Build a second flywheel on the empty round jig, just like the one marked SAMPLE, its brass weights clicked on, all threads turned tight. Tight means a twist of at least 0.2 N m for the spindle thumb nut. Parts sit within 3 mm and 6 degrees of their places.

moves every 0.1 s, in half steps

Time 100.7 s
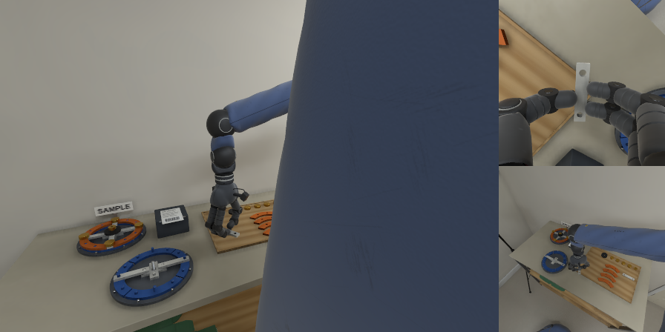C516 R477606416501600501443501418010t500482659i515515660m485515660e570479450

R402498410500540500500e391522471
R404500411500538500500e395526469
R403496413499534502500e394516462
R401496412499532502500e386484451
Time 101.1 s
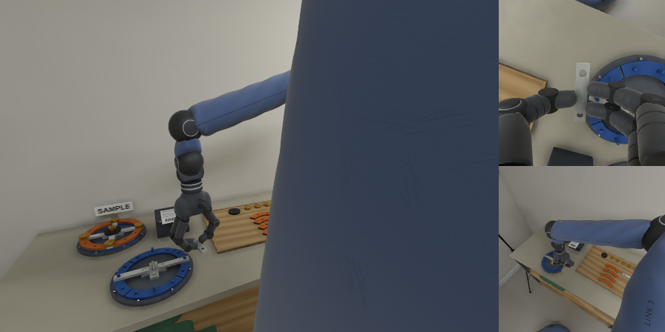C516 R456606398501600500422500437010t500482659i515515660m485515660e545482442

R406504412500530500500e385492444
R415504421502524501500e405512449
R427512431501520503500e421510453
R448524451499514502500e438496459
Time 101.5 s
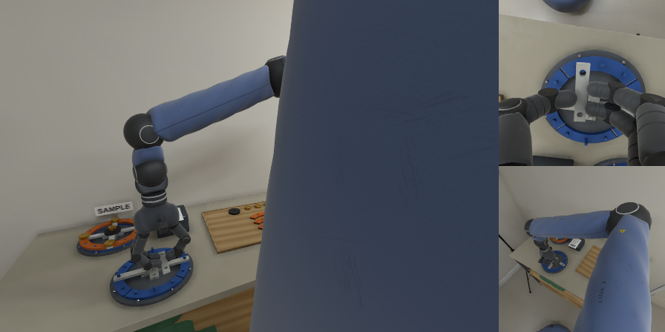C516 R437608381501600500412501453010t500482659i515515660m485515660e523481431

R468532470499510502500e458502472
R487530486e483518489
R497520496
R501510498
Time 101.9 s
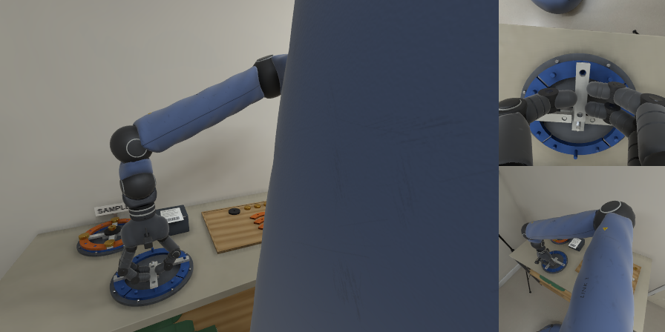C516 R433614377501600500409501457010t500482659i515515660m485515660e517483427

Rt500508495
hold
hold
hold
R501500498501502503500
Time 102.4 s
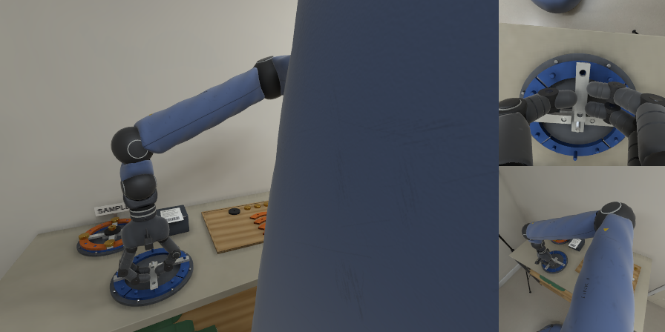C516 R433614377500600500410500457010t500482659i515515660m485515660e517483427

R501502498500502504500
R501506498
R501508498
R499510497
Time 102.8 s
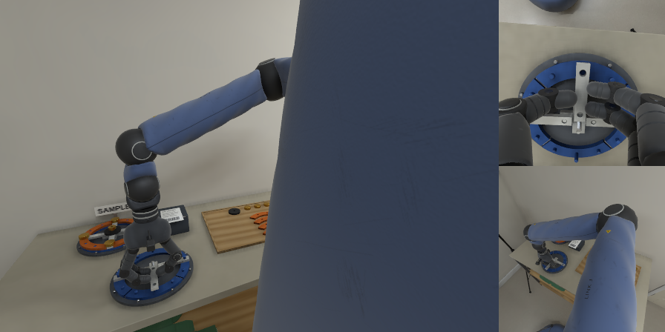C516 R433616378498600499409498458010t500482659i515515660m485515660e518484428

R500508496
R500508496
R501508498
R501508498
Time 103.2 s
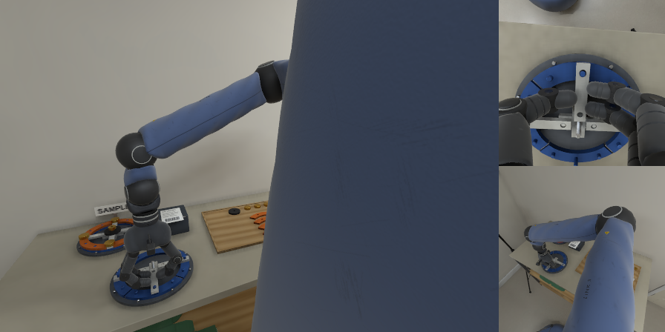C516 R433618378498600499409498458010t500482659i515515660m485515660e518486428

R501506498
R499502497
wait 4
R499500497
hold
hold
R499502497t500504498i500497499m500497499
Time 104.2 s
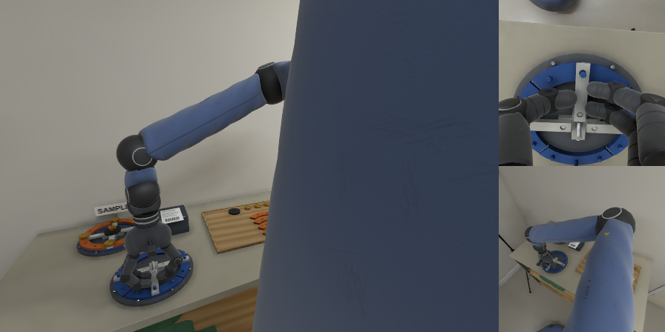C516 R433619378498600499409498458011t500482659i515515660m485515660e518487428

Rt500499500i500499500m500499500
Rt500498500i500502500m500502500
R499500497t500497500i500503500m500503500
R501496498t500497500i500504500m500504500
R501492498
